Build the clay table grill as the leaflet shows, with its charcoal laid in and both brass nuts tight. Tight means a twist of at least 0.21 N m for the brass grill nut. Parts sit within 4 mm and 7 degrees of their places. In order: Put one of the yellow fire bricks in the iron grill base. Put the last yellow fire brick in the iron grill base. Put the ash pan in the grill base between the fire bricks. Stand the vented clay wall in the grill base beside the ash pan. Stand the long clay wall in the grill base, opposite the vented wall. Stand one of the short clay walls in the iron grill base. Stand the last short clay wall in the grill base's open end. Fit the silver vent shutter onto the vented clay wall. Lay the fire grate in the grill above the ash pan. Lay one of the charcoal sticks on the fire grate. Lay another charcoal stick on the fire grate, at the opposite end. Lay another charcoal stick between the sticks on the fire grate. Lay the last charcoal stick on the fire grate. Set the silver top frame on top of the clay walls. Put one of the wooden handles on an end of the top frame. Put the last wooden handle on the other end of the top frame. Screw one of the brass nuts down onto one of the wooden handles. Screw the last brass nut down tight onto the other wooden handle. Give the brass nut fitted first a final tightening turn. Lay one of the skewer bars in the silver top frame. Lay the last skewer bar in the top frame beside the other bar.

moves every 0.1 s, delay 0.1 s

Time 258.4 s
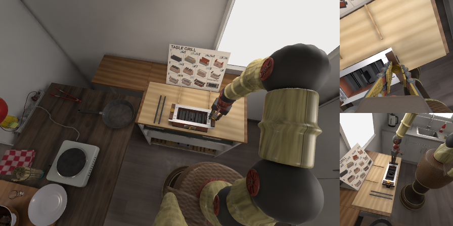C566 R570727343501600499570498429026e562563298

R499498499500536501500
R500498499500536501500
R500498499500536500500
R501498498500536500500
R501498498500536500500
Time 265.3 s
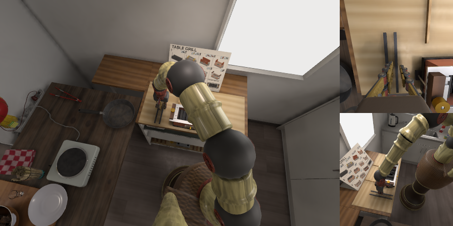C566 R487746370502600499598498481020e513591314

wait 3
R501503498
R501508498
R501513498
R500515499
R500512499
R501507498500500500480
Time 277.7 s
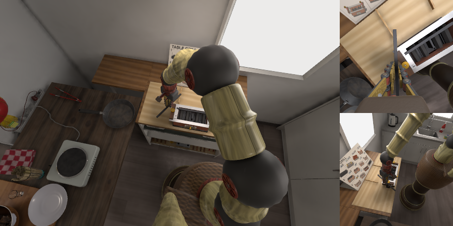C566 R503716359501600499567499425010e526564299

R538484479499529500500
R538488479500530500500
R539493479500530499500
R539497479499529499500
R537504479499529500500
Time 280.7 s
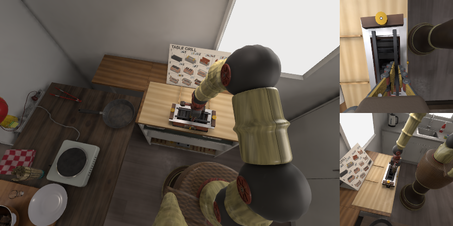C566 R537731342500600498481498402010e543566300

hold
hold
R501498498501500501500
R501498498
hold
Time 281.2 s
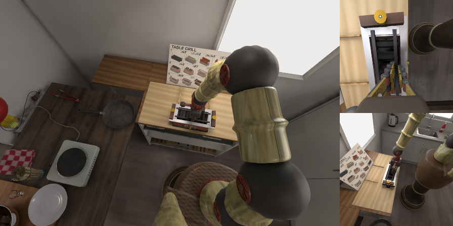C566 R537732342500600499481499402010e543566300

R500498499500500500510
R500498499500500500508
hold
hold
hold
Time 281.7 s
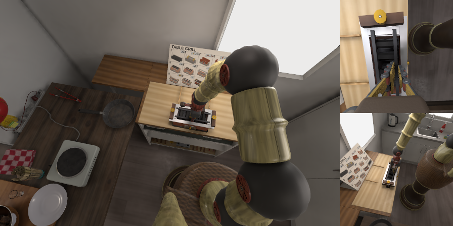C566 R537732342500600499481499402012e543566301

hold
hold
R501492499
R501483499
R500473499
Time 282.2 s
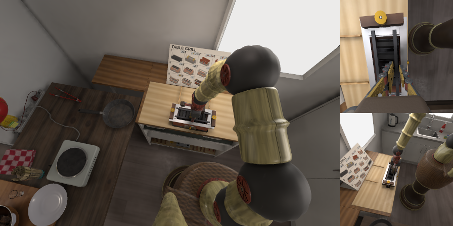C566 R537729342500600499481499402018e543564298

R500467497500500500532
R500457498
R501450499
R501451500
R501459499
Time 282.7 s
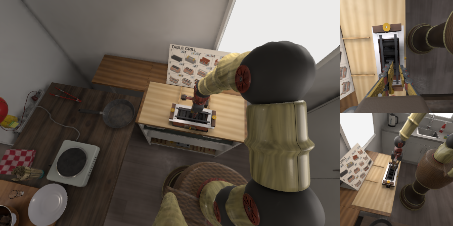C566 R537707342500600500481500402021e544550285

R500472499
R500482499
R500492498
R501496499
hold
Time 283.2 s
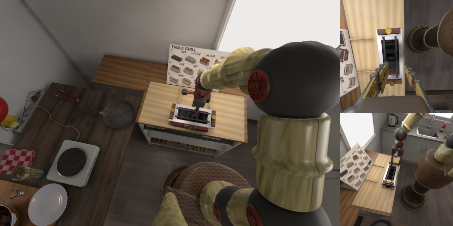C566 R537699342500600499481499402050e545546280

hold
hold
hold
hold
hold
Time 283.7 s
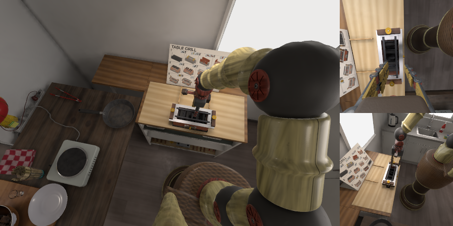C566 R537699342500600499481499402050e545546280

hold
hold
hold
hold
hold
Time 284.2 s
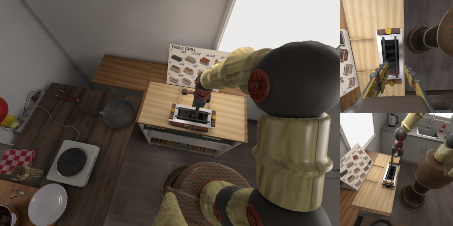C566 R537699342500600499481499402050e545546280

done
